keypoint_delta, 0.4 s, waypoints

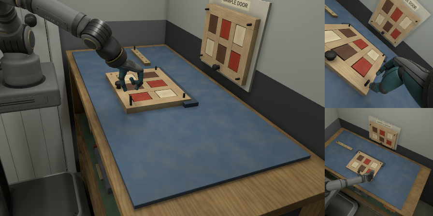R -77 383 795, -5 99 12, 92 0 38, 15, tips 13 20 104, 13 58 105, 5 37 63. Base. Camera 482, 3 49 87, 100 -6 0

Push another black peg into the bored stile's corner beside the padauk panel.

R493499516507502470516502473t500500500i500500500m500500500 B500500500
